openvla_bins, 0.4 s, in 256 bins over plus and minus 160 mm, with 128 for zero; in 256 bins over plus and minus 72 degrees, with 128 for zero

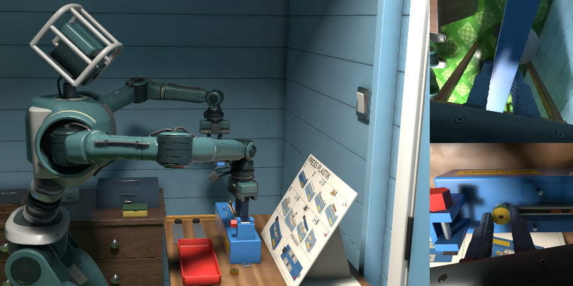R 78 223 1699, -1 98 21, -33 -20 92, 22. L -2 33 2245, -1 98 21, 99 -1 12, 25. Base. Camera 1477, 2 -98 -21

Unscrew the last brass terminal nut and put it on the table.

128 128 128 128 114 125 0 128 128 128 128 128 128 0 128 128 128
